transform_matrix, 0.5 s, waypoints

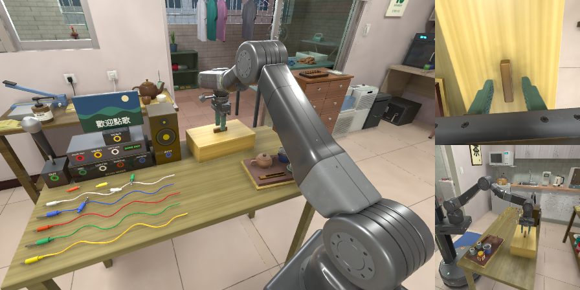R 742 -234 119, 1 0 -100, 97 -24 1, 43. Base. Camera 71 342 574, 65 -54 -54, -63 -77 1
matrix: 0.237 0.972 0.006 0.742 0.972 -0.237 0.000 -0.234 0.001 0.006 -1.000 0.119; gripper: 0.043
base: 0.000 0.000 0.000

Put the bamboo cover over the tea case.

matrix: 0.236 0.972 0.007 0.741 0.972 -0.236 0.000 -0.234 0.001 0.007 -1.000 0.100
